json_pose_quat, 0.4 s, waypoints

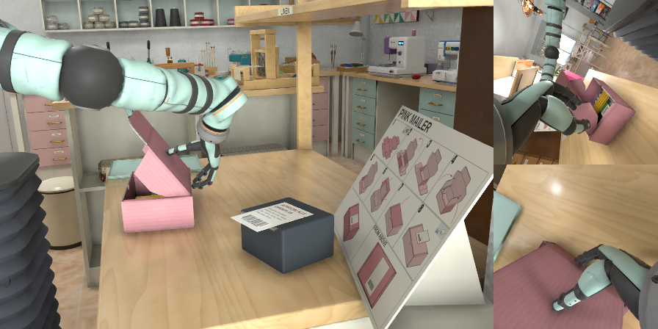R 496 1 875, -78 43 -45, 56 15 -82, 79, tips 13 -7 104, 18 85 106, 3 86 105. L 405 155 935, 28 -37 -89, 10 93 -36, 30, tips 13 -18 104, 18 -60 105, 3 -60 105. Base. Camera 458 -1001 1142, 17 95 -26, 98 -18 -3
{"right": {"position": [0.496, 0.001, 0.875], "rotation": [0.495, -0.630, -0.574, 0.167], "gripper": 0.079, "thumb": [0.013, -0.007, 0.104], "index": [0.018, 0.085, 0.106], "middle": [0.003, 0.086, 0.105]}, "left": {"position": [0.405, 0.155, 0.935], "rotation": [0.147, 0.021, 0.971, -0.189], "gripper": 0.030, "thumb": [0.013, -0.018, 0.104], "index": [0.018, -0.060, 0.105], "middle": [0.003, -0.060, 0.105]}, "base": [0.000, 0.000, 0.000]}

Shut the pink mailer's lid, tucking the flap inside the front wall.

{"right": {"thumb": [0.013, -0.006, 0.105]}, "left": {"position": [0.410, 0.147, 0.947], "rotation": [0.030, 0.018, 0.928, -0.371], "middle": [0.003, -0.061, 0.105]}}
